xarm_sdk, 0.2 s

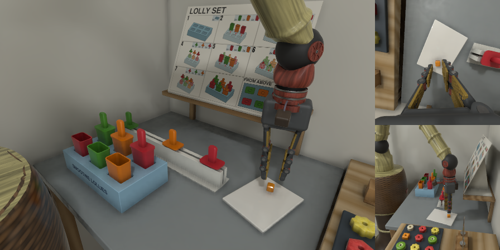R 560 -355 72, 0 -1 -100, -16 99 -1, 27. Camera 74 -431 394, 75 51 -42, 57 -82 1
arm.set_servo_cartesian([559.7, -355.3, 71.9, -179.5, -0.1, -170.7])
arm.set_gripper_position(171)

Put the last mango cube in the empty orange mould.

arm.set_servo_cartesian([560.8, -355.0, 68.8, -179.6, -0.1, -170.7])
